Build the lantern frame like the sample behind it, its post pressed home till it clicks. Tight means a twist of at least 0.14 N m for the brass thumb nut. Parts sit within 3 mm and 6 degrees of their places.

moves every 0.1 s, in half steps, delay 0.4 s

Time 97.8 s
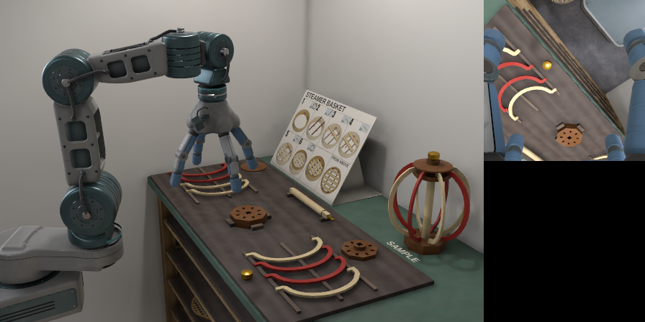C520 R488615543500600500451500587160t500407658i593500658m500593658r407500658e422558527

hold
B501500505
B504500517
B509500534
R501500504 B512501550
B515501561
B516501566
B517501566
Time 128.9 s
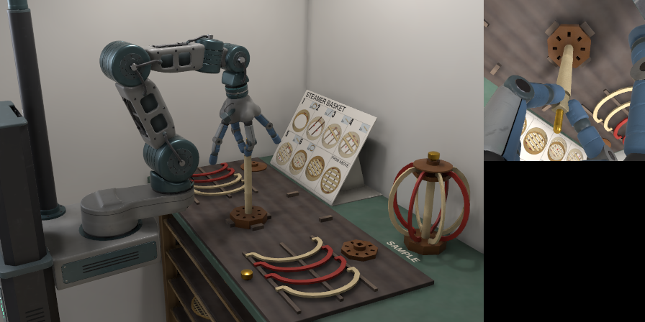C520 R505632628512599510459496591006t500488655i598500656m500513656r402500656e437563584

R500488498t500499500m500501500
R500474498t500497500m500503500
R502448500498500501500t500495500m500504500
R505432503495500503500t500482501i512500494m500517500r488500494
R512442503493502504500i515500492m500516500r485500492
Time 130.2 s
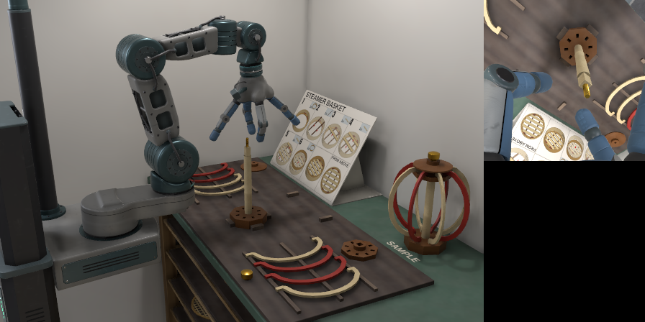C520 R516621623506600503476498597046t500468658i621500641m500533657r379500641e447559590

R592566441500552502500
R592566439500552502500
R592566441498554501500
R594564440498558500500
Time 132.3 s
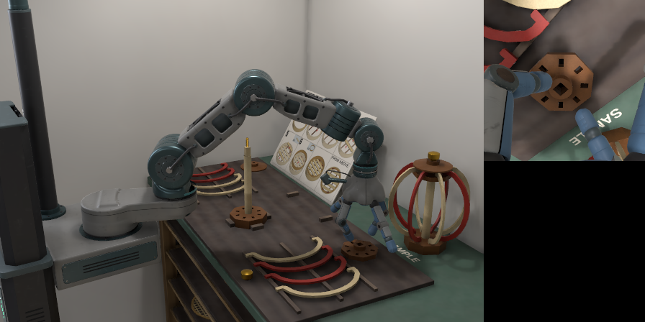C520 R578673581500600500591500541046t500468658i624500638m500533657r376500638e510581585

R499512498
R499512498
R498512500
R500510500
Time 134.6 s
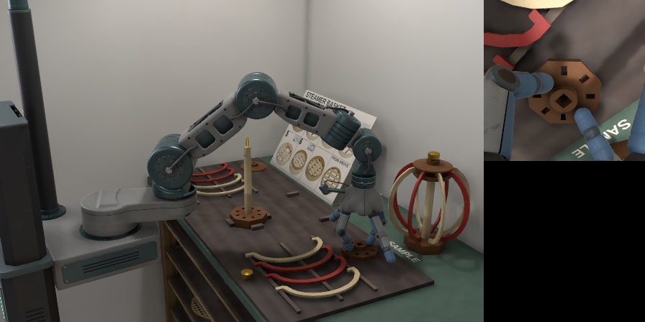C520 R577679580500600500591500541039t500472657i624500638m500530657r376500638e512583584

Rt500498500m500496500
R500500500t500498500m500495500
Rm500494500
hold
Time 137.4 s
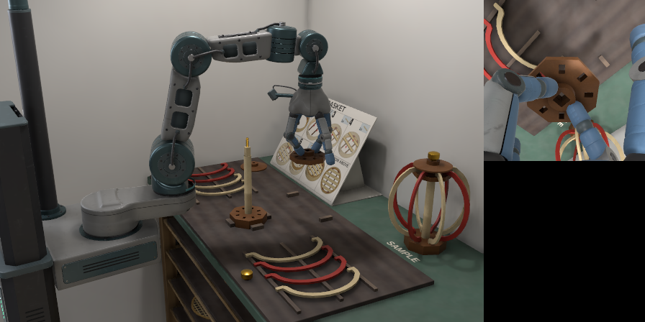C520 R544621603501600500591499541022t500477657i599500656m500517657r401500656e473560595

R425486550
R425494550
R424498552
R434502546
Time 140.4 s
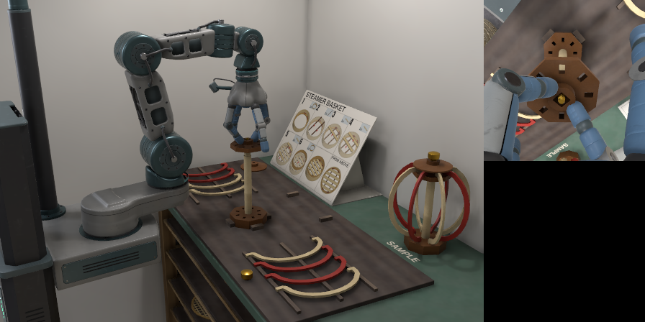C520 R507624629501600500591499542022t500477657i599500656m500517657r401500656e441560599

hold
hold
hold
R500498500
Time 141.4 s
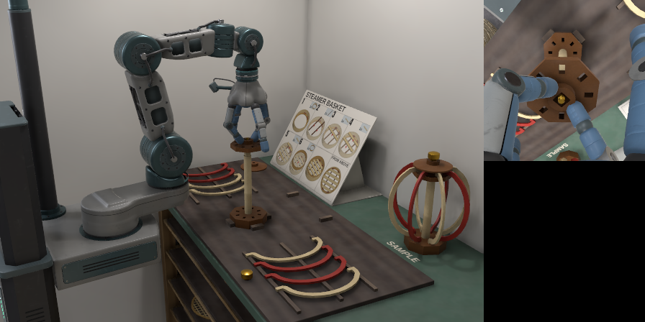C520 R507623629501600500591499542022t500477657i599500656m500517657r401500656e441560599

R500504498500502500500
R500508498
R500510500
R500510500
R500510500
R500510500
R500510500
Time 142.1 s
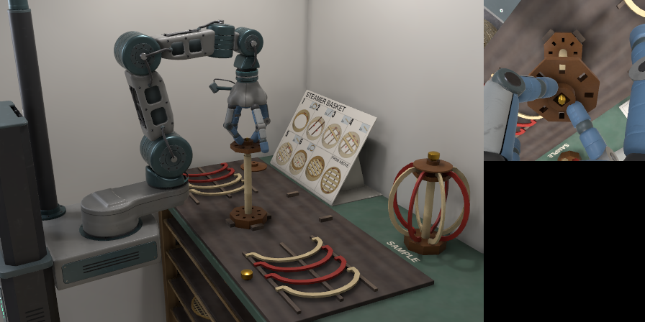C520 R507624629501600500591499541022t500477657i599500656m500517657r401500656e441560599

R500510500
R500510500
R500510500
R500510500
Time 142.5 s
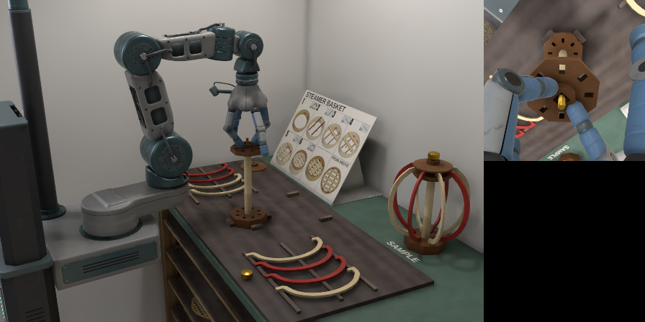C520 R507626629501600500591499541022t500477657i599500656m500517657r401500656e441560599

R500510500
R500508500
R500500500
hold
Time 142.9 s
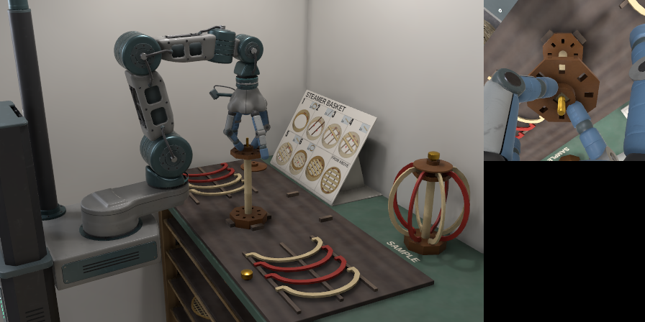C520 R507629629501600500591499541022t500477657i599500656m500517657r401500656e441560599

hold
hold
hold
hold
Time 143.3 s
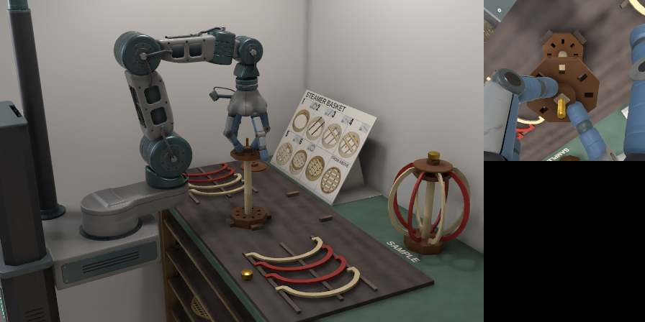C520 R507629629501600500591499541021t500477656i599500656m500517657r401500656e441560599

Rt500506498m500490495
Rt500502500m500497499
Rt500499500m500501500
Rt500497500m500503500
Rt500494500i502500499m500506500r498500499
Rt500488500i513500492m500515500r487500492
Rt500487500i518500488m500517500r482500488
Rt500489500i517500488m500515499r483500488
R500498500i513500490m500509500r487500490
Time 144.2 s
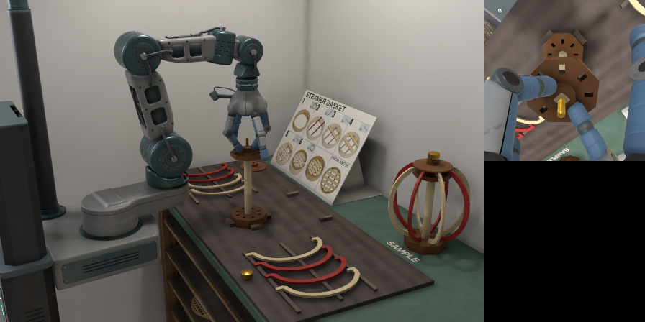C520 R507629629501600500591499541028t500473657i599500655m500520657r401500655e441560599

R500486500t500502501i510500492m500500501r490500492
R500470498t500503501
R501454496500498498500t500504500m500496500
R504446493500492498500t500511500m500489500
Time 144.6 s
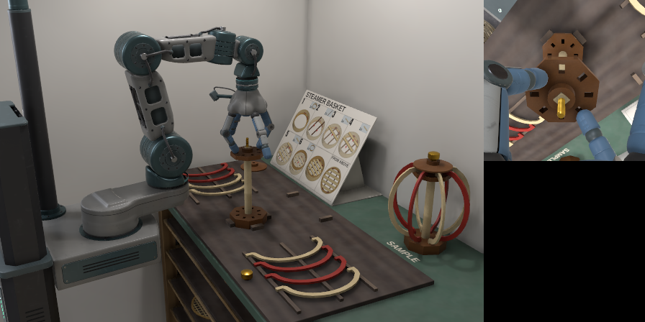C520 R507629629501600500591499541058t500460657i618500643m500537657r382500643e441560599

R510458484500482498500t500512500m500488500
R519482470499472496500t500512500m500490500
R530506452497454493500t500503499i499500501m500494498r501500501
R539522437496438491500t500506497i496500503m500489496r504500503
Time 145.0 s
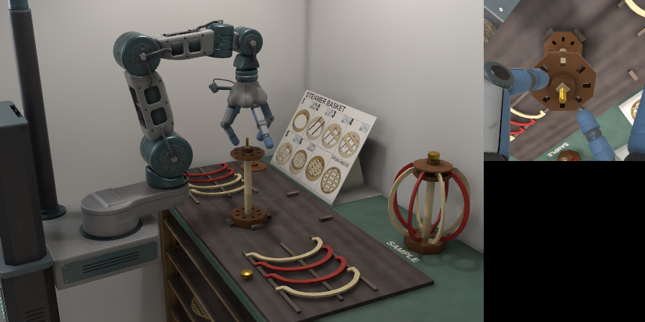C520 R508620629502600501590498544048t500466657i624500638m500533658r376500638e441560598

R549534421496426489500t500503499i499500500m500496499r501500500
R554542410495416486500t500506498i497500502m500493497r503500502
R555548404493412486500t500507498i494500505m500491496r506500505
R557552406491412488500t500497502i502500499m500504502r498500499
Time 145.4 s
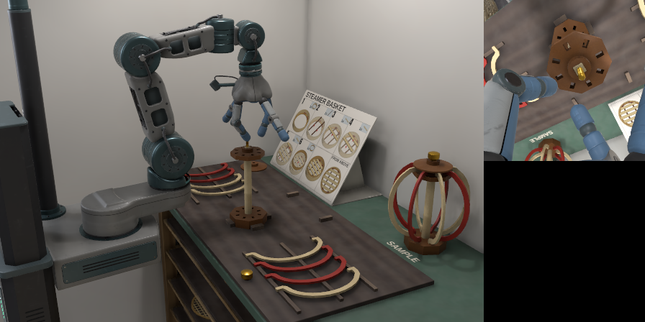C520 R513620619506600501571495570026t500476656i623500639m500521656r377500639e442560595

R558560409488416491500t500498501i502500499m500501501r498500499
R556570410488424497500t500495503i505500496m500509504r495500496
R552582418491438504500t500498501
R548592427491450510500
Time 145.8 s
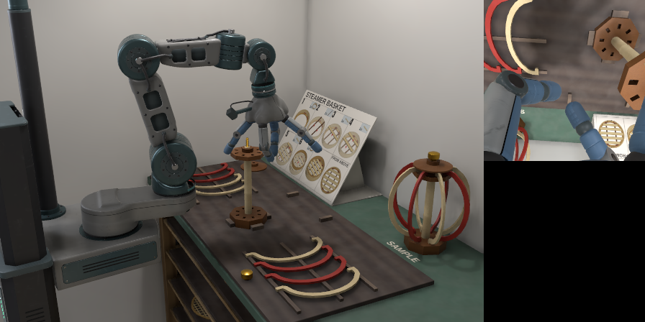C520 R525630599514599502515495599012t500482655i619500642m500514653r381500642e445560587

R544598436492458515500
R539598447494466515500
R527592463497480512500
R513580480499490506500
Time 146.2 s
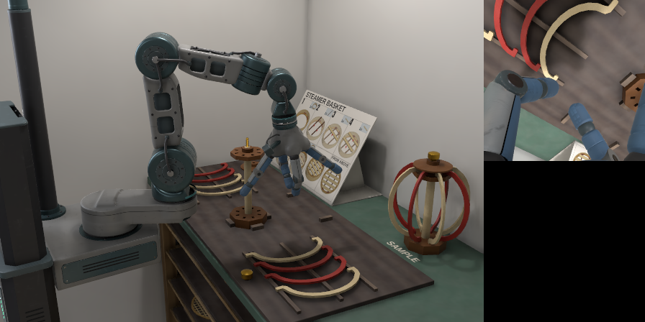C520 R535644583511599502472501596024t500478657i624500638m500521657r376500638e456558582

R505558495498496501500
R502536500
R500516502
hold
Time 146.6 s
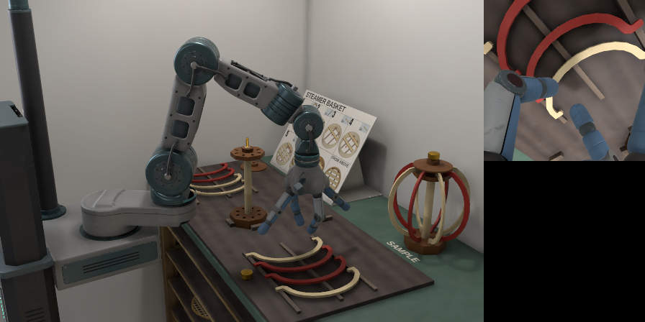C520 R541664573500600501452499588026t500477657i624500638m500522657r376500638e478561576

R500500500
hold
R500504500
R499514498
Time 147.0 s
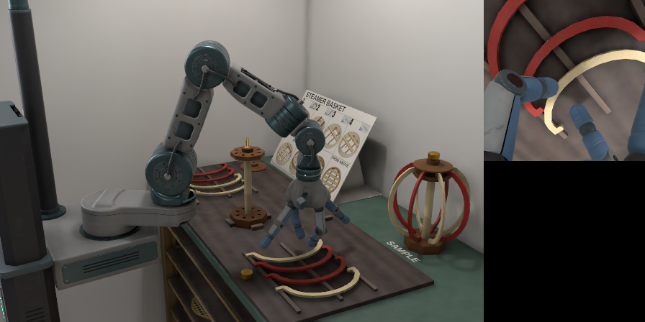C520 R542671573500600500451500587026t500477657i624500638m500522657r376500638e484563576

R499528498
R499538496
R497542497
R499536498
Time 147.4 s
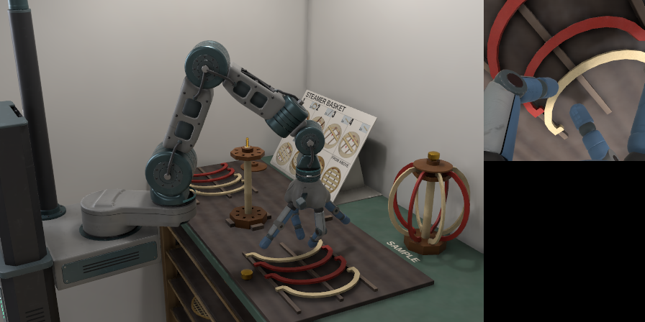C520 R542672573500600500451500587026t500477657i624500638m500522657r376500638e484563576

R500528500
R500516500
hold
hold
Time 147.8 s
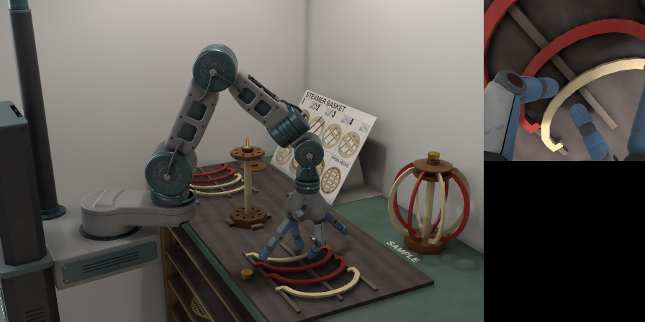C520 R541681572500600500451500587026t500477657i624500638m500522657r376500638e490565575

Rt500504500m500495500
hold
Rt500505500m500495500
Rt500505500m500495500
Rt500505500m500495500
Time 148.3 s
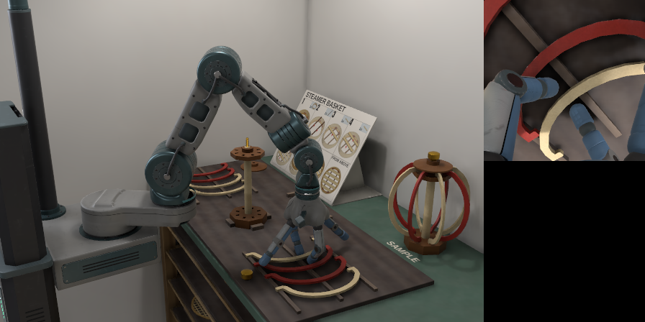C520 R541683572500600500451500587026t500478657i624500638m500522657r376500638e491566575

Rt500505500m500495500
Rt500503500m500498500
Rt500502498i499500501m500495497r501500501
Rt500503498i496500503m500494497r504500503
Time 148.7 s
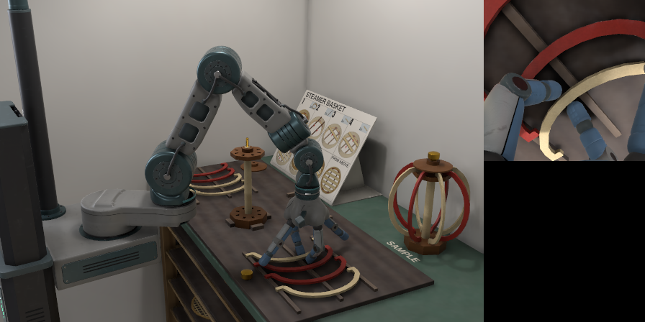C520 R541683572500600500451500587013t500484657i624500638m500516657r376500638e491566575

Rt500504498i494500505m500492497r506500505
Ri494500505m500494498r506500505
Ri493500505r507500505
Ri493500505m500494497r507500505
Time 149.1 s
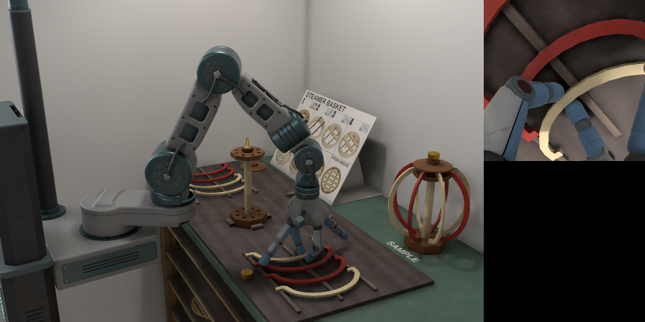C520 R541682572500600500451500587010t500486657i624500638m500515658r376500638e491566575

R500498500i493500505r507500505
R500488500
R500472500
R500450500
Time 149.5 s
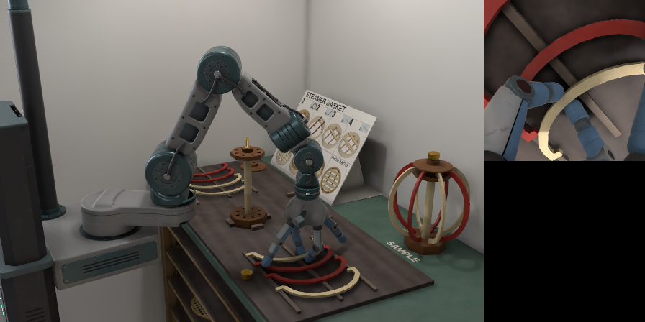C520 R541682572500600500451500587009t500486657i616500645m500514658r384500645e491566575

R498438500500506500500
R497438497502518499500
R495444495504534499500
R492458490508560500500
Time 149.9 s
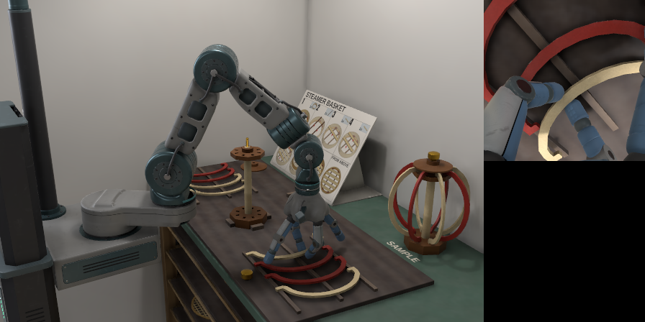C520 R541678572500600500451500587009t500486657i610500649m500514658r390500649e489565575

R488470489512580501500
R487478487514592501500
R485482486514596501500
R485486486516598504500i499500501r501500501
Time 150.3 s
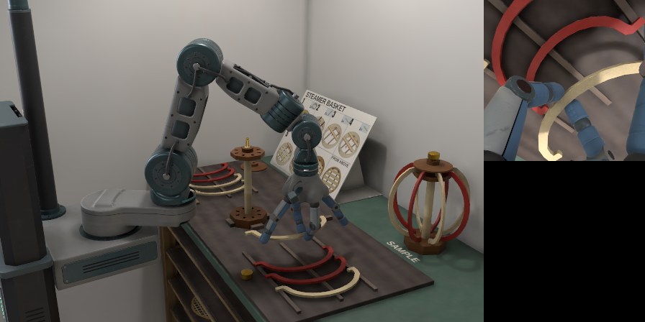C520 R540666571502600502468499595009t500486657i610500649m500514658r390500649e480561575

R485486484517598508500
R485486484518596510500
R485486486518596510500
R485486486520596513500
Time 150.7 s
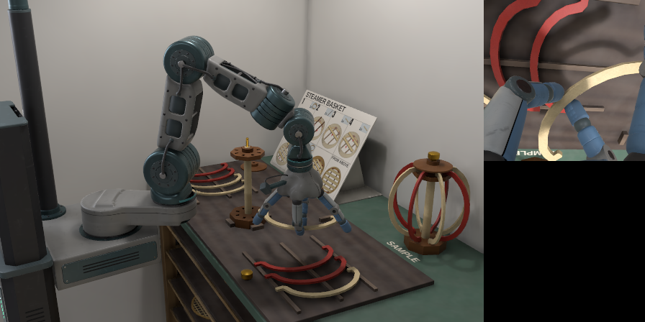C520 R537661568506599511544487589009t500486657i610500649m500514658r390500649e473560575

R485486484521596515500
R486486482521596517500
R485486484523594518500
R485486486525594518500
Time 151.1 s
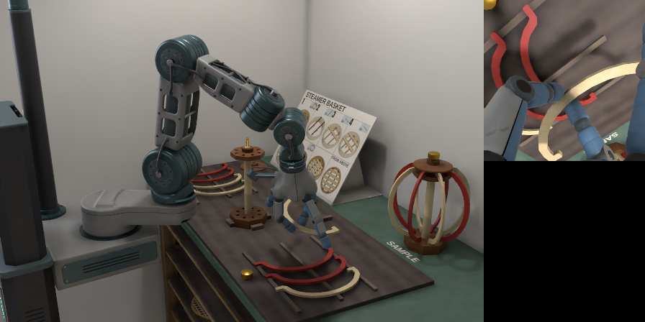C520 R534658566509598518588484544009t500486657i609500650m500514658r391500650e470559575

R483486484524594520500
R481486483526594520500
R481488483528592519500
R482490481529590517500
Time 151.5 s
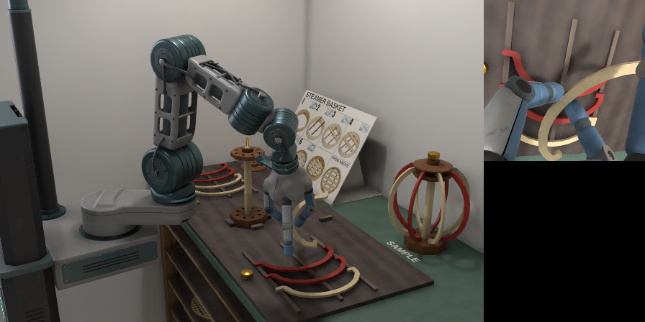C520 R531655563513596526596494474009t500486657i609500650m500514658r391500650e468559575

R482490481529586515500
R482490481530582511500
R480492481531576507500
R482494481531566501500
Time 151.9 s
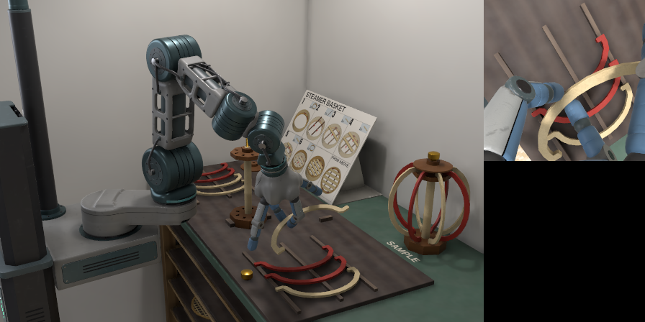C520 R528652559521592533557516419009t500486657i609500650m500514658r391500650e466559574

R483496486525552498500
R488498491517534498500
R492498492513522497500
R490500489516526493500e506500493
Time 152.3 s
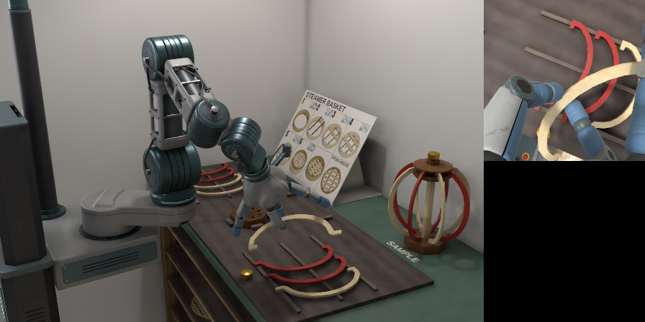C520 R524650555536586537502539408009t500486657i609500650m500514658r391500650e462558574

R485504486525534489500e506502483
R479512485537542484500e500508449
R476520480546544478500e486514412
R474526478547536474500e469530380
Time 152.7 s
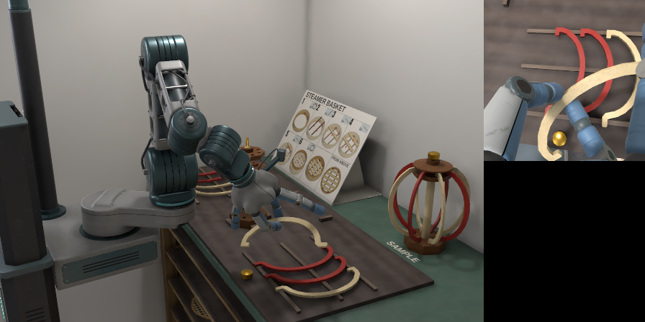C520 R521649552550578537478553418009t500486657i609500650m500514658r391500650e461558573

R477532482544526471500e451560367
R479542485543516467500e432590359
R478550489540510462500e421624356
R478554489540506462500
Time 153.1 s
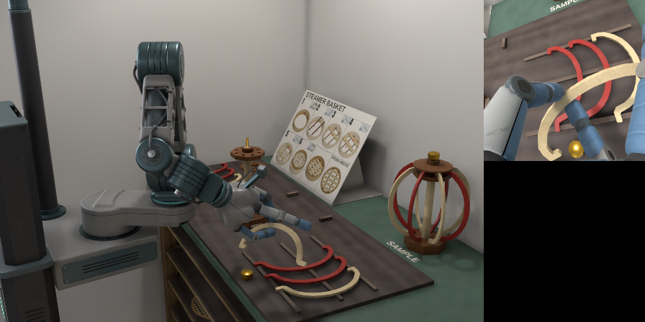C520 R518652550570560539468575442009t500486657i609500650m500514658r391500650e460560563

R482552490537502464500
R487540495527500471500
R492526498517500481500
R498514501508500492500
